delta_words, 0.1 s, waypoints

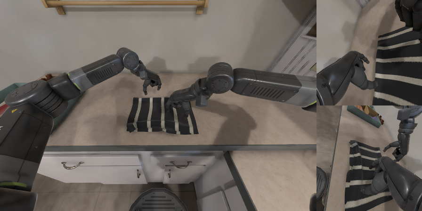R 80 352 316, -1 100 -2, -86 0 51, 43, tips 15 7 125, 15 87 126, 7 43 75, -10 40 66, -21 39 60. L -33 351 486, -4 100 7, -85 0 -52, 43, tips 15 -7 124, 15 -87 125, 7 -44 74, -10 -40 66, -21 -39 60. Base. Head 0 42. Camera 436, 0 69 72, 100 0 0

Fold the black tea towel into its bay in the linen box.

R left 7 down 2 away 1 ccw 4 open 1t500500500i500500500m500500500r500500499l500500500 L right 7 down 2 cw 4 open 1t500500500m500500499r500500499l500500499 B500500500 E500496
